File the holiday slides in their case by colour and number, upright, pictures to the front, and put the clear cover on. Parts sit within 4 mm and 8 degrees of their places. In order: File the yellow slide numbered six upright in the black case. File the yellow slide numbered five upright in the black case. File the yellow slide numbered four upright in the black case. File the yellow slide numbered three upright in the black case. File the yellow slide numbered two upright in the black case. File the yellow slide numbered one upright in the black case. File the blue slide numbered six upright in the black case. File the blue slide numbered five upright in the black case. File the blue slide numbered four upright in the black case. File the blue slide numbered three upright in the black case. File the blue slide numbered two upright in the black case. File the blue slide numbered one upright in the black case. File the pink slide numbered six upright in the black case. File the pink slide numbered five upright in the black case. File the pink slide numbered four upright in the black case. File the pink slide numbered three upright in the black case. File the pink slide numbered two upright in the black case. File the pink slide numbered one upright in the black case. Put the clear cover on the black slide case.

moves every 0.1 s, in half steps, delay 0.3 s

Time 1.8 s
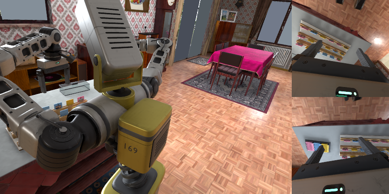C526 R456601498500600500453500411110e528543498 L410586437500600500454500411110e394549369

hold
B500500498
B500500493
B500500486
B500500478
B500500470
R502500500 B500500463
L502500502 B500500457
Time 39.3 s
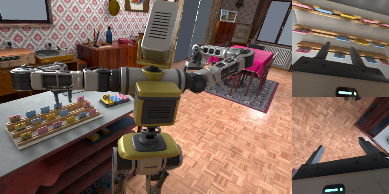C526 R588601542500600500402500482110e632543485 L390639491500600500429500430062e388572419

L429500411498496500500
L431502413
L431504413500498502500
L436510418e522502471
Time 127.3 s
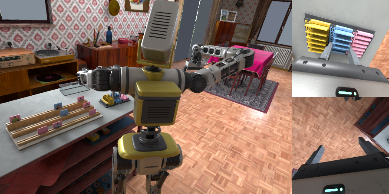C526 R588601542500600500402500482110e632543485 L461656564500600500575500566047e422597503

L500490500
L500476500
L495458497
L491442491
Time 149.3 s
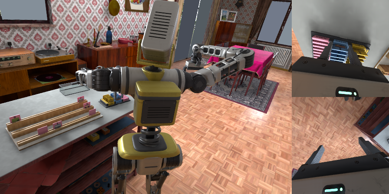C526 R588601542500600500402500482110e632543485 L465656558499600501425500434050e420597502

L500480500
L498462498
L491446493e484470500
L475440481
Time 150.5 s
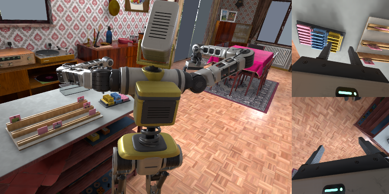C526 R588601542500600500402500482110e632543485 L446638544500600501426501433053e401589487

L416498433
L418498433498498500500
L416498433498498500500
L416498433
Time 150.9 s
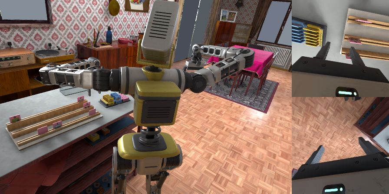C526 R588601542500600500402500482110e632543485 L426637528500600501427501432062e390585468

L416498433500498500500
L416496433500498500500
L416498433498498500500
L416498433498496500500
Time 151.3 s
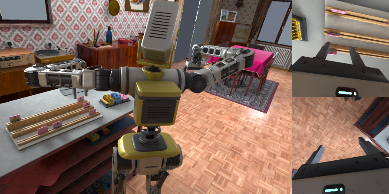C526 R588601542500600500402500482110e632543485 L407637513500600500428500431062e385579447

L416498433
L416498433500498500500
L416498433500498500500e516480445
L416498433
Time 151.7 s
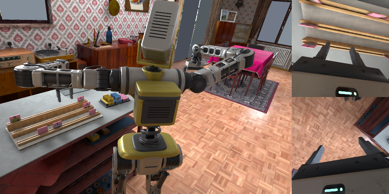C526 R588601542500600500402500482110e632543485 L389636499500600500429500429062e385572430

L416496435500498500500
L416498433
L416498433498498502500
L416500433
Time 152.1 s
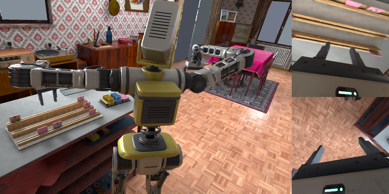C526 R588601542500600500402500482110e632543485 L371636485501600500430501428062e389567418

L416502433500498500500
L422510437
L433518445
L452524462
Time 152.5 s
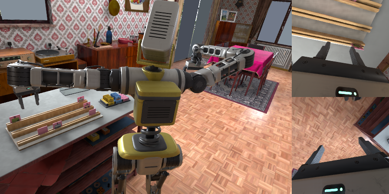C526 R588601542500600500402500482110e632543485 L352636471500600500431500428062e391565412

L475524481
L493520495
L500510500
L500504500
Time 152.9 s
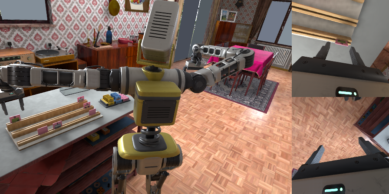C526 R588601542500600500402500482110e632543485 L339640460501600500431501427062e391565413

hold
hold
hold
L498514500500498502500
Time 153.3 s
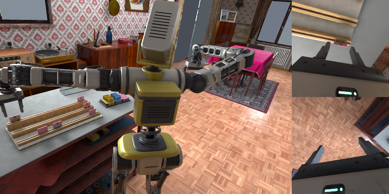C526 R588601542500600500402500482110e632543485 L339642460500600500431500427062e390566414

L496528501498498502500
L498532500
L500528502
L500516500
L500506500
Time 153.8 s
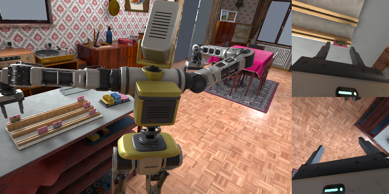C526 R588601542500600500402500482110e632543485 L339645460500600500432499427062e390566415

hold
L500500500500498500482
hold
hold
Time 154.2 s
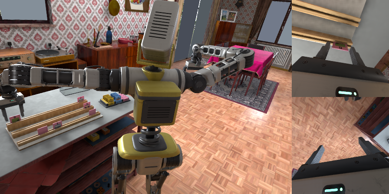C526 R588601542500600500402500482110e632543485 L339648460499600499432499427062e389567416

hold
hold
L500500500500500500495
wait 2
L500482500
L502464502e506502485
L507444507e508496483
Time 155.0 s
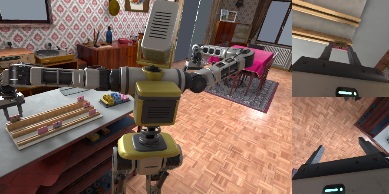C526 R588601542500600500402500482110e632543485 L339649460499600499433499426047e389567416

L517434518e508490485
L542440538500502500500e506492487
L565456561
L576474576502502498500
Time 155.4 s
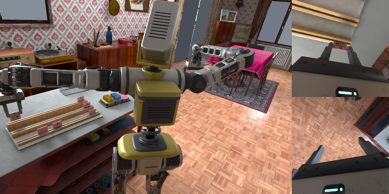C526 R588601542500600500402500482110e632543485 L339642461499600499433499426048e390567414

L580488579
L582496581504502497500
L582500581504502497500
L582500581501502496500
